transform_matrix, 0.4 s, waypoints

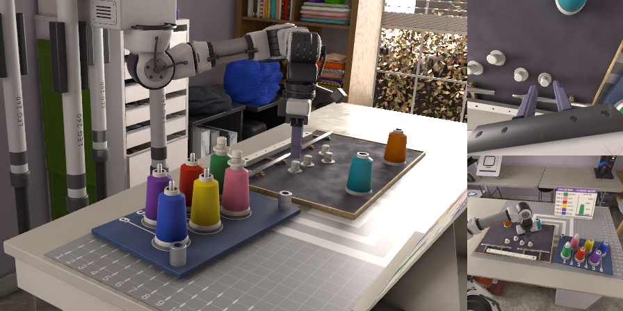R 681 2 62, 1 0 -100, 43 -90 0, 32. Base. Camera 1244 -1022 436, -55 77 -32, 81 59 4
matrix: 0.901 0.433 0.007 0.681 0.433 -0.901 -0.002 0.002 0.005 0.005 -1.000 0.062; gripper: 0.032
base: 0.000 0.000 0.000

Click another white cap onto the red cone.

matrix: 0.901 0.433 0.006 0.681 0.433 -0.901 -0.002 0.003 0.004 0.004 -1.000 0.030
